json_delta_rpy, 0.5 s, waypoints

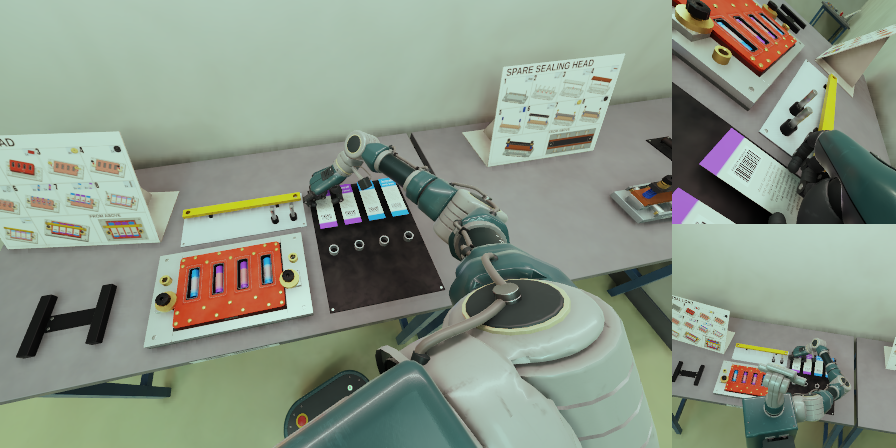R 567 -257 897, 1 3 -100, 30 95 3, 27, tips 16 17 107, 16 76 108, 6 43 71, -10 40 63, -21 39 57. Base. Head -30 56. Camera 115 -40 1541, 48 -28 -83, -50 -87 0

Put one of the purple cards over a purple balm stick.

{"arm": {"position": {"x": -0.1, "y": 0.6, "z": 2.2}, "grip": 0.12, "thumb": {"thumb_x": 0.0, "thumb_y": 3.9, "thumb_z": -1.6}, "index": {"index_x": 0.1, "index_y": -4.2, "index_z": -0.6}, "middle": {"middle_x": 0.0, "middle_y": 1.0, "middle_z": -4.0}, "ring": {"ring_x": -0.9, "ring_y": 1.2, "ring_z": -3.5}, "little": {"little_x": 0.2, "little_y": 1.2, "little_z": -2.5}}, "base": {"forward": 0.0, "left": 0.1, "turn_left": 0.0}, "head": {"pan": 0.2, "tilt": -0.1}}
